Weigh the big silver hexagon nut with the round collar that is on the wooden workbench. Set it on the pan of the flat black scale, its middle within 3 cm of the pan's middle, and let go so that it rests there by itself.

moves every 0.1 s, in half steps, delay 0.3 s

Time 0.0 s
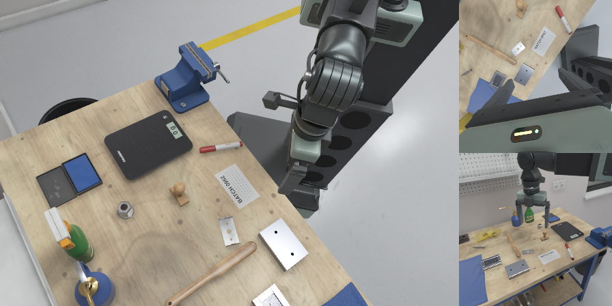C559 R554658337500600500517500599110e562591360

hold
R485500500501494502500
R462500499500484504493
R435500496501474506500
R411498496500466509496
R400498496499462512500
R398498497499462513496
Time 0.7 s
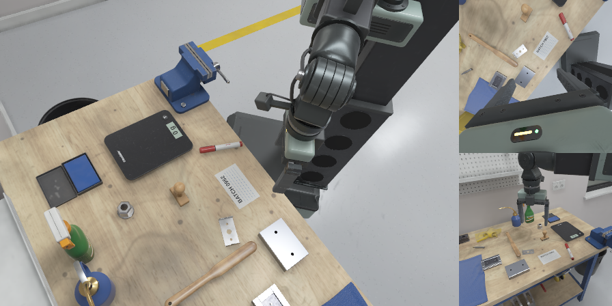C559 R548658336498600500509500600103e560591360

R399496495499460512500
R398496493497460512496
R396496494495462513500
R399494495494462511496
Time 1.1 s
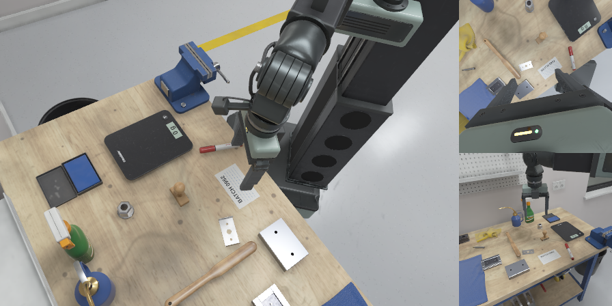C559 R523657335490599497476500597095e542591359

R401494494494460511500
R403494493494460511495
R400492492494460511500
R400492492491462510496
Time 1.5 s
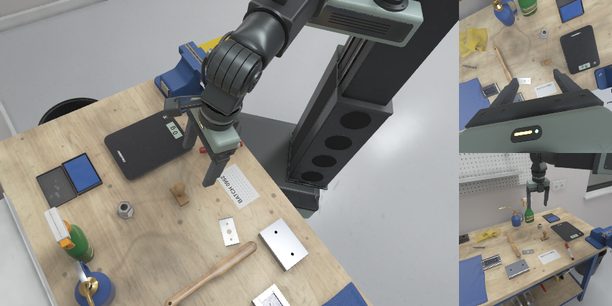C559 R501656334484598489448501585087e526591362

R403492493491462509500
R403492493491460509496
R411492491491464509500
R427492493492470506500
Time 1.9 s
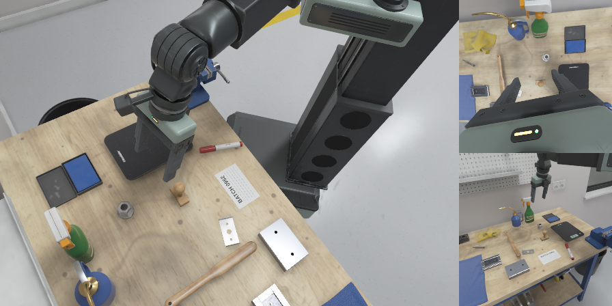C559 R479655332482596478424501565078e507591366

R450494496495480504500
R476496500497490503500
R493498499
R498498501500500500497
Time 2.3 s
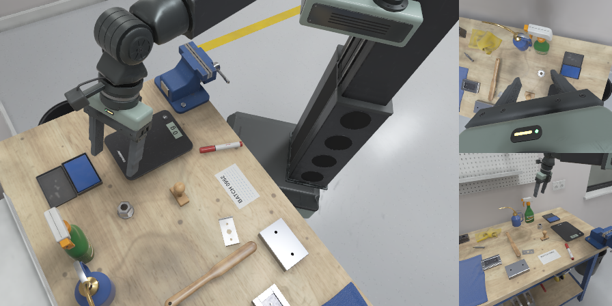C559 R463654331484594470412500547074e494591368

R500500500500500500497
hold
hold
hold
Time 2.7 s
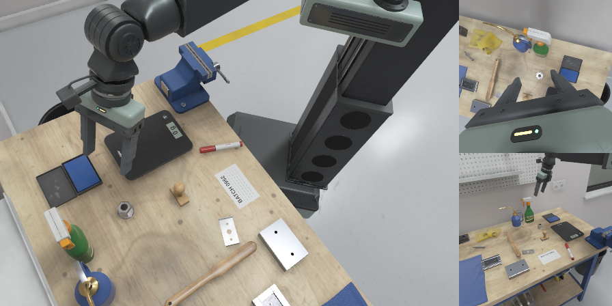C559 R461653331484594469411500545074e490591369

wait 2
R500506500
R500514500e500516500
R500524500e500524500
R500534500e500534500
R500542500e497540499
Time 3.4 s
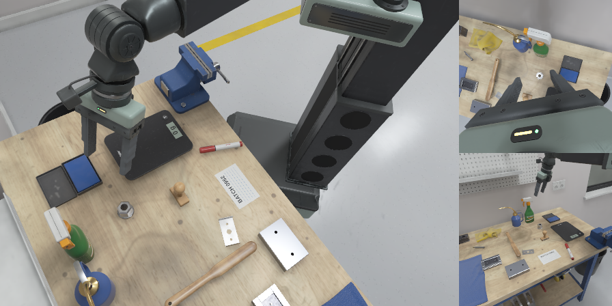C559 R462654331484594469411500545071e490592369

R500550500e496542495
R500554500e495544494
R500554500e496544495
R500554500e498542496
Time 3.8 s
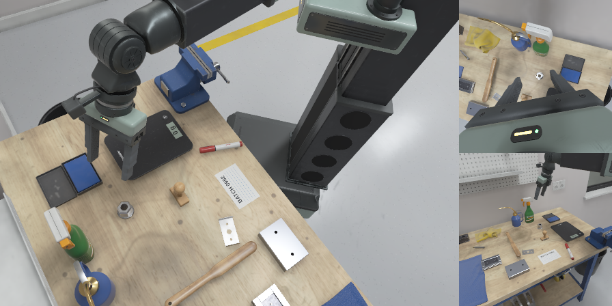C559 R462662331484594469411500545071e490601369

R500552500e499542498
R500554500e499542498
R501554502e499542498
R500552500e500542500
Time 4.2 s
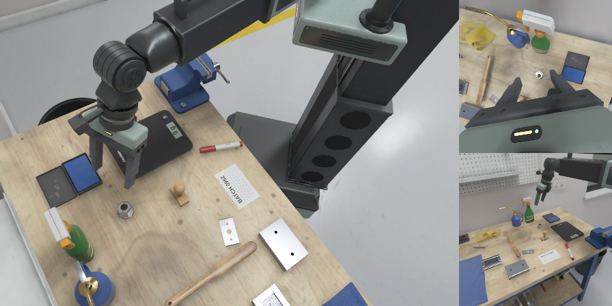C559 R462673331485594470411500545071e490611368

R500552500e500542500
R500552500e500542500
R500554500e497542499
R500554500e499542498
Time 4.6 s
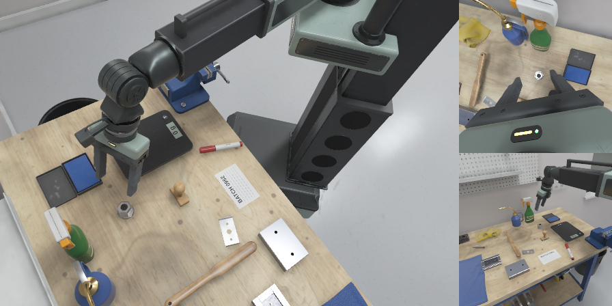C559 R462683331485594470411500545071e490621368

R500554500e499542498
R500552500e500542500
R500552500e500542500
R500552500e500544500
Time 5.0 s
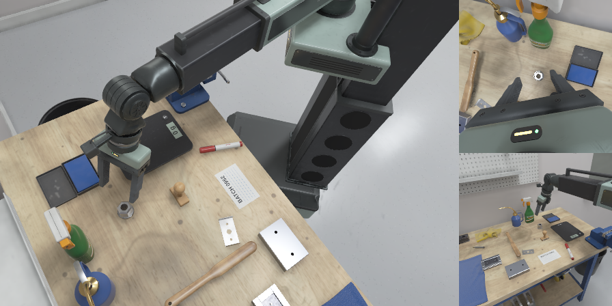C559 R462693331485594470411500545071e490631368

R500552500e500544500
R500552500e500542500
R501548502e501542502
R501540502e503542507
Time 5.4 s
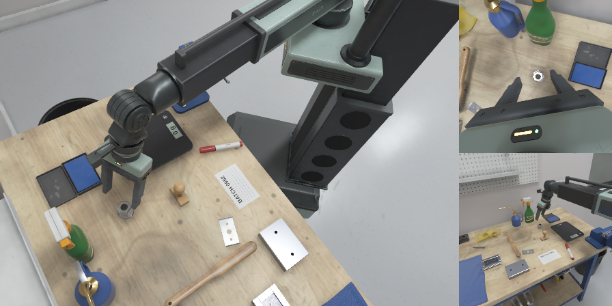C559 R462703331485594470411500545071e490641368

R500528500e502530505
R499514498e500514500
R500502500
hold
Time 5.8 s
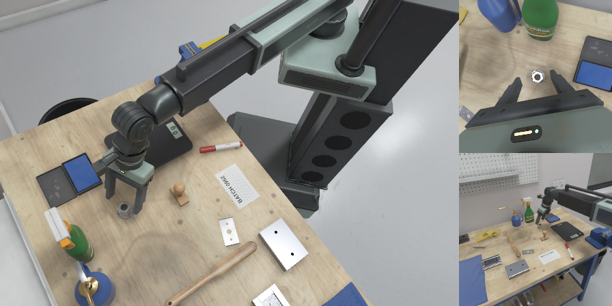C559 R462712331484594469411500545071e490650369

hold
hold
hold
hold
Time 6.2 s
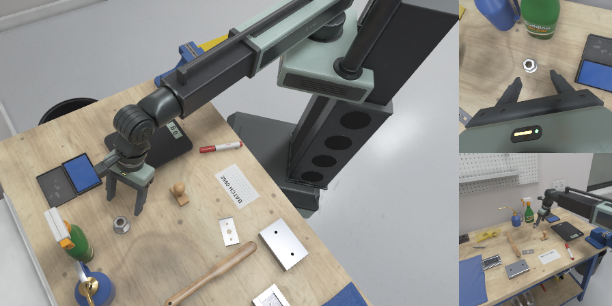C559 R462713331484594469411500545071e491650369

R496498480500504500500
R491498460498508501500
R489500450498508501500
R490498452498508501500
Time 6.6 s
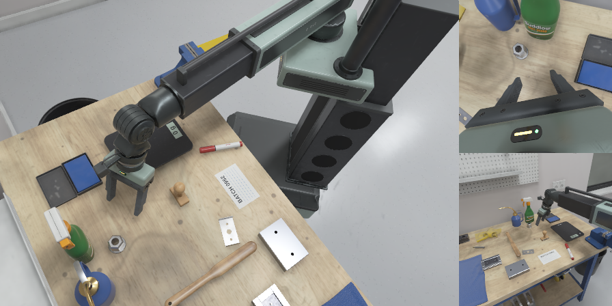C559 R461713331484594469411500545071e490650367

R492498468498506501500
R498498486
R500498496
hold
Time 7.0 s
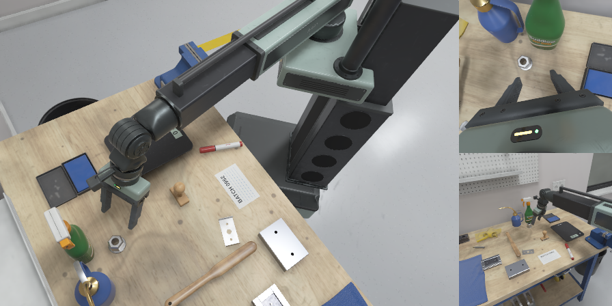C559 R459713320482593469414500551071e489650359

hold
R498498481
R497498460500496500500
R497500449500494500500
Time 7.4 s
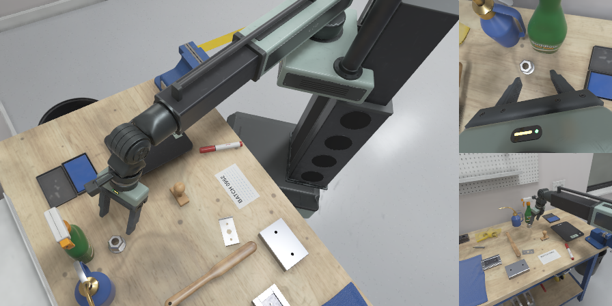C559 R459712319481593468414500551071e489650358

R496498451498496501500
R497498469498496501500
R500498485
hold
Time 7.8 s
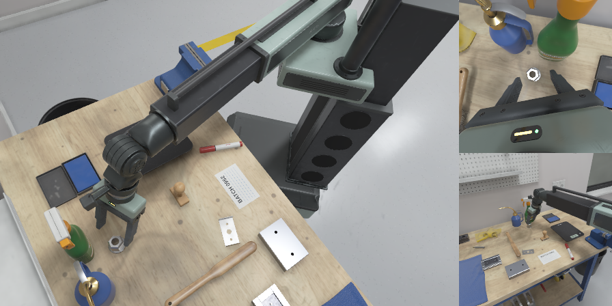C559 R458712309482593468412500548071e487650349

hold
hold
R500504500
R500518500e500518500
R500532500e500534500
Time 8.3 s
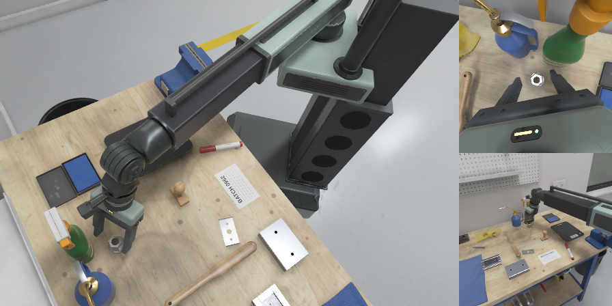C559 R458712307482593467412500547071e487650348

R500542500e500540500
R500540500e500540500
R500528500e500528500
hold
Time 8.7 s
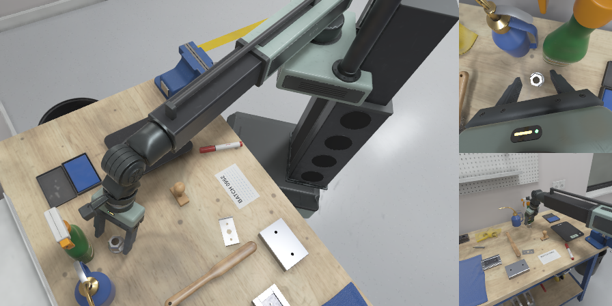C559 R458717307482593467412500547071e487656348

hold
R500498500500500500460
R500500500500500500460
R500500500500500500460
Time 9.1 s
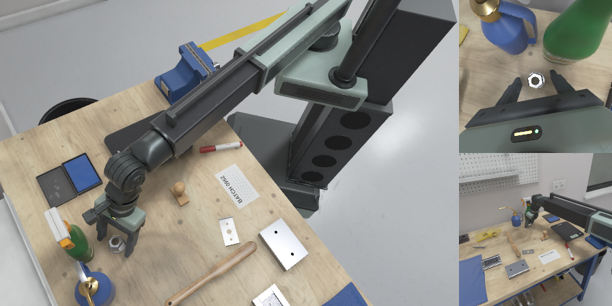C559 R458722307482593467412500547071e487660348

hold
R500500500500500500460
R500500500500500500490
R500500500500500500490
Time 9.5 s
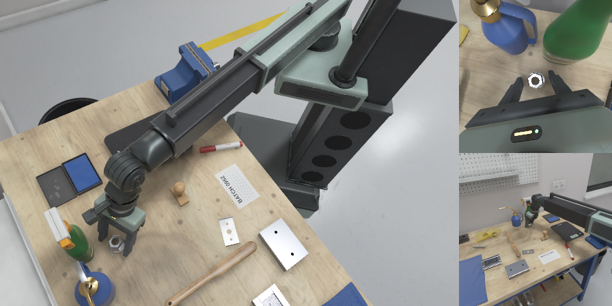C559 R458722307482593467412500547047e487660348

R500500500500500500490
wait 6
R500498500
R500486500e501488502
R500468500e501470502
R501454502e502460504
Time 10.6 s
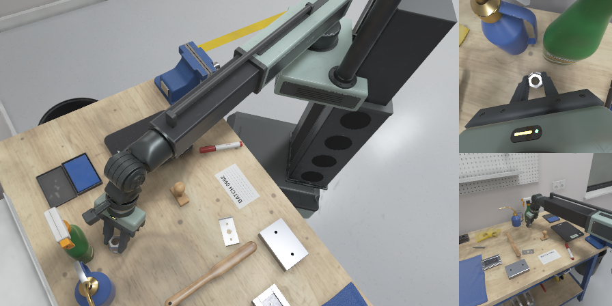C559 R458722307482593467412500547031e487660348

R500450500e502456505
R500454500e501456502
R500466500e500468500
hold
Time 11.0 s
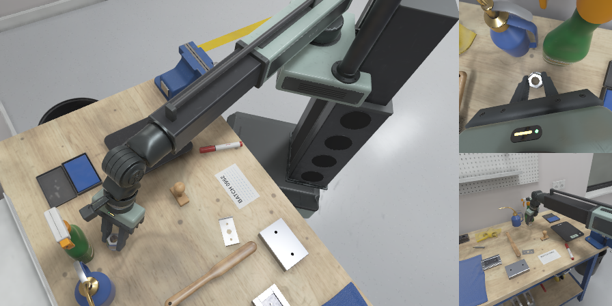C559 R458714307482593467412500547031e487651348

hold
hold
hold
hold
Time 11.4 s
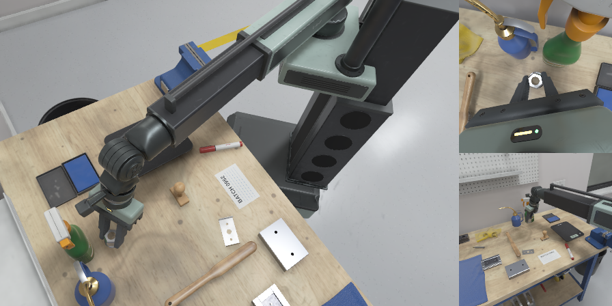C559 R458709307482593467412500547031e487647347

R502498523
R507498550500502500500
R508498573500504500500
R509500588500504500500
R509500594
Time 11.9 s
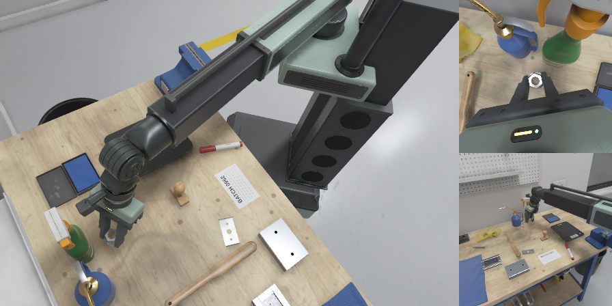C559 R458709311482593467412500548031e488647353

R511500594500502500500
R511500594502504499500
R509500594502504499500
R509500594502504499500
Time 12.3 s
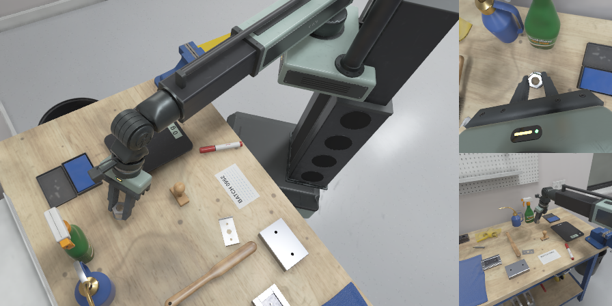C559 R461709330481592467413500550031e492647372

R509500594
R511500594500504500500
R511500594
R511500594502504499500
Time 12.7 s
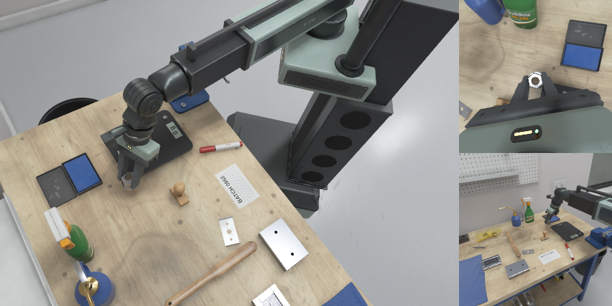C559 R463709351481593467415500552031e496647391

R509502588
R507500569502502499500
R506500548
R504500524
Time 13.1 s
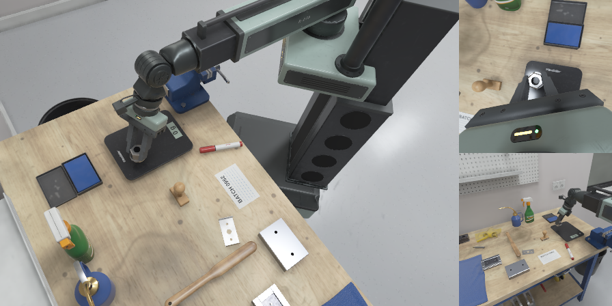C559 R465709372480592468416501554031e500647409

hold
hold
hold
R500500500
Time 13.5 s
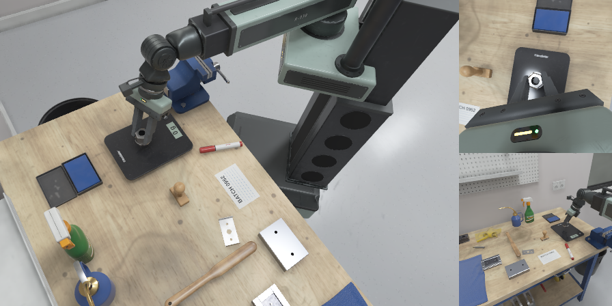C559 R466709381480593468416500555031e501647415

R500510500e503512501
R500526500e503528501
R500538500e503538501
R500536500e503538501
